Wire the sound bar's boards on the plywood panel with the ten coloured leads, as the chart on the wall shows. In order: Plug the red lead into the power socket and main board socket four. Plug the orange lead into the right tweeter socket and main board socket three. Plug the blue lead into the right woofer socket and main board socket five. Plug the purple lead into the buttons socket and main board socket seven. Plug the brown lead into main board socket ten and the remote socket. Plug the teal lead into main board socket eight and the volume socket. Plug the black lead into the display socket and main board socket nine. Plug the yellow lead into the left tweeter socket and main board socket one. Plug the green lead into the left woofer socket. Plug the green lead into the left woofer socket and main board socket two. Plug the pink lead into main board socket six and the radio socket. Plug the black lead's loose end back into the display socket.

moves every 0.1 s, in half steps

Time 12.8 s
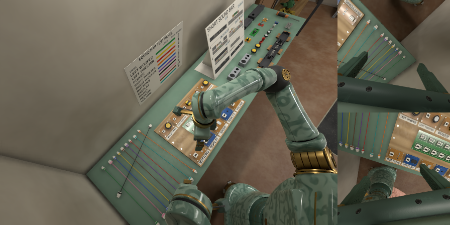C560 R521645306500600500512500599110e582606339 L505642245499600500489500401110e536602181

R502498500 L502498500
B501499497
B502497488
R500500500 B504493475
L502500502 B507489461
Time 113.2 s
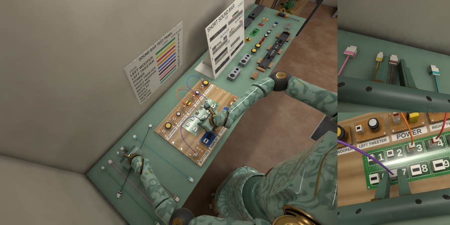C560 R534708349460585534563499577017e615641365 L420714312433553552562500579023e503663231

R500510500 L493500507
R502504500 L498500502
R502500498
hold
hold
L500498498500500502477
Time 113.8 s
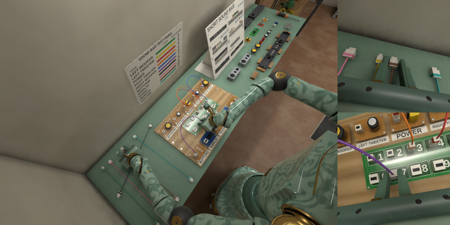C560 R534708349461586533563499577017e615641366 L419714312433553552562500579023e503663232

hold
hold
L502498500
hold
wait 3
R502500498498500500515
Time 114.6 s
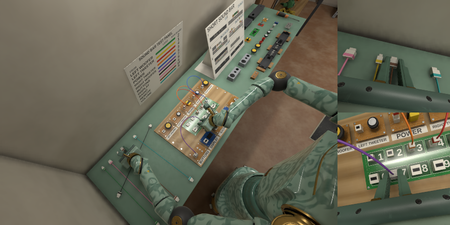C560 R534708349461586533563499577017e615641366 L419714312433553552562500579017e503663232

hold
R500498500
hold
R502494498 L502494500
R507484495 L502486498
R514466491 L505466495
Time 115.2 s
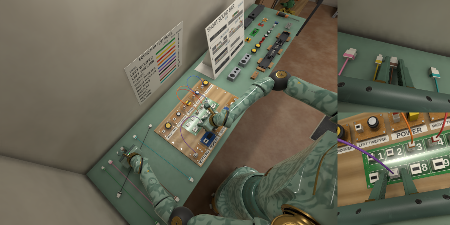C560 R534707348461586532563500577032e615640366 L419713312433553552562501579017e502663232

R522444484 L510440492
R522424482 L517412485
R520406483 L524392480500502498500
R514394489500500498500 L529378479
R509388494 L529372479
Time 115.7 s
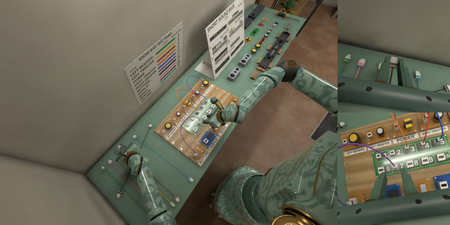C560 R539687344461586533563500577032e618627369 L424690308433553553562500578017e499653218

R503386496 L526366483
R500386498 L523362484
R491392502500500500512 L523362486
R476402509 L523362486
R462416515498498500500 L522362484
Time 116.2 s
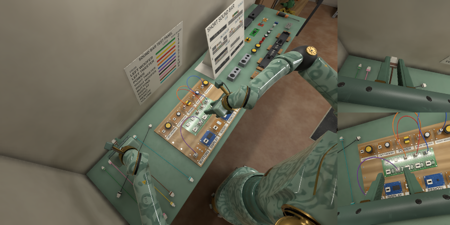C560 R537658345461586532563500577044e619610366 L431655304434553553562500578017e497640210

R456434518 L524364482
R462456515 L524376480
R478478508500500500500 L524400480
R491490502 L524428482
L522456484
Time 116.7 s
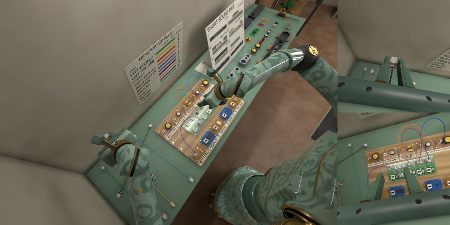C560 R529648348461587531563500578044e615606362 L437627299434553553562500578017e496631210

L519474485
L519480485
L520482483
R502500500 L522484484
L522480484
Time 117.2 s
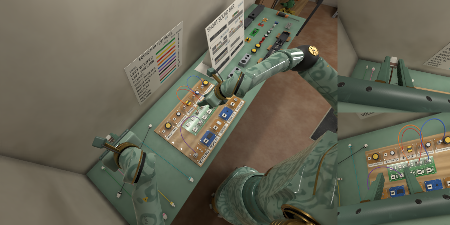C560 R529648348461587531563500578044e615606362 L442621295434553553562500578017e497629206

L520476483
L520460490
L520438500
L525414519
L535398538
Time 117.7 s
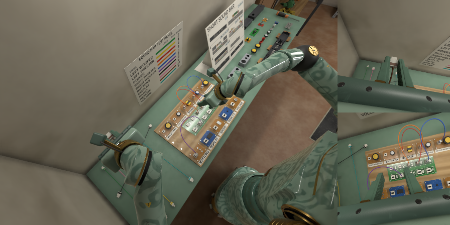C560 R529648348461587531563500578044e615606362 L447608294434553553562500578017e497625210

L545390550
L552386555
L557394560
L564406568
L574426580
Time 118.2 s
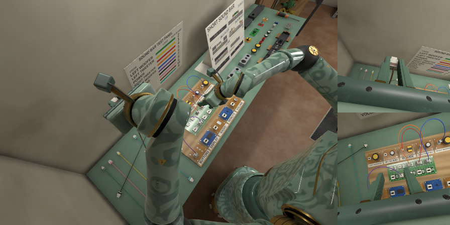C560 R529648348461587531563500578044e615606362 L461581309434554553562500578017e499607233

L587454595
L596478604
L601490609
L596494602
L586494590
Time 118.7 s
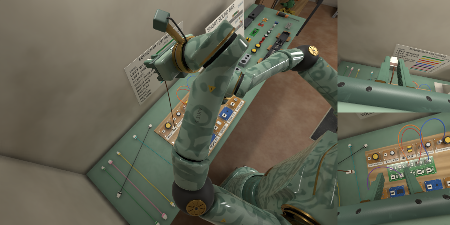C560 R529648348461587531563500578044e615606362 L485574336434553552562500578017e510595256

L571494575
L561496563
L554496557
L551494553
L544494545
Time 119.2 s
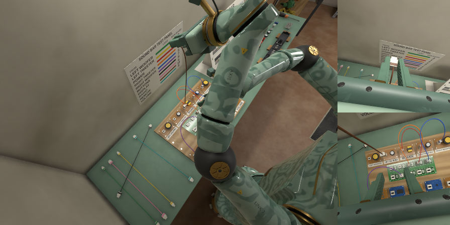C560 R529648348461587531563500578044e615606362 L501573353434553552562500578017e523591271

L533496531
L519498516
L507498505
hold
hold
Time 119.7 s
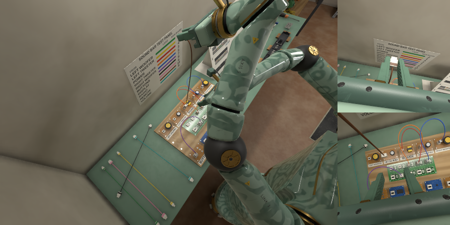C560 R529648348461587531563500578044e615606362 L505573358434553553562500578017e527590275

hold
hold
hold
hold
hold
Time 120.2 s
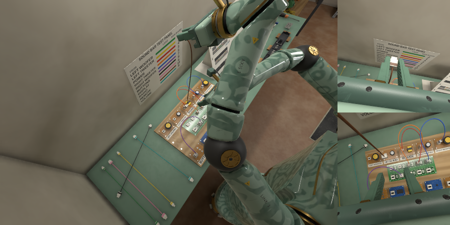C560 R529648348461587531563500578044e615606362 L505573358434553553562500578017e527590275

hold
hold
hold
hold
hold
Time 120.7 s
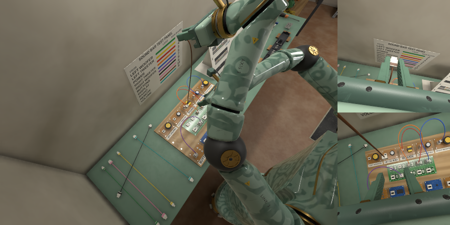C560 R529648348461587531563500578044e615606362 L505573358434553553562500578017e527590275

hold
R492510498
R482522498502500502500
R467542500505500505500
R455558501505500507500
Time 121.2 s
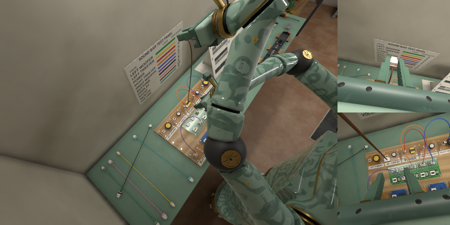C560 R524655348459585533563500578044e612610361 L505573358434553553562500578017e527590275

R452562507505500507500
R455558512
R464544515504500503500
R474528517
R484514511
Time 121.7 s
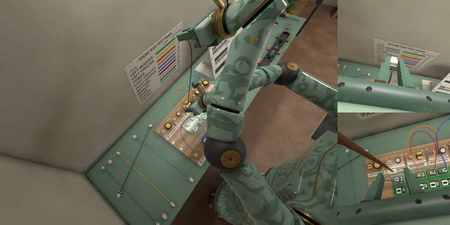C560 R515666352458584535563500578044e606620357 L505573358434553553562500578017e527590275

R491504506
R498500502
hold
R502500498500500502460
R500500498500500502460
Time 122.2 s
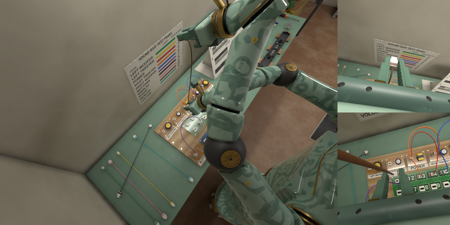C560 R514667352457583535563500578017e606621357 L505573358434553553562500578017e527590275

R500498500500500500477
hold
hold
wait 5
L507514504507492493500
R506500501 L515534509515482485500e497508504
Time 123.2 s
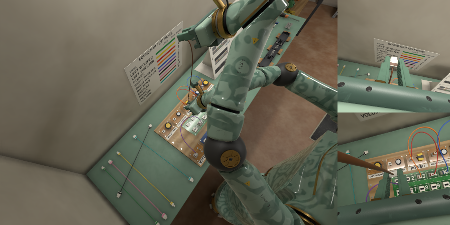C560 R514667352457583535563500578017e605621357 L506574358434553553561497579017e527590275

R518502514 L523564519528468471500
R535502527 L531588527539456457500
R558504546 L538608534547446448500
R577506562498500498500 L542614537550442445500
R587506568 L542614535552440445500
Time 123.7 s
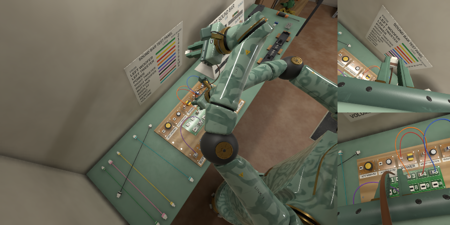C560 R525668361457583535563500578017e616621367 L513598366435560547516451586017e527598280

R587506568e587498556 L541612532550440445500
R587506566 L541612530550440445500
R587506568498500498500 L543610531549440446500
R585508568 L548608526548438450500
R587508568 L551608522546432452500e518536522
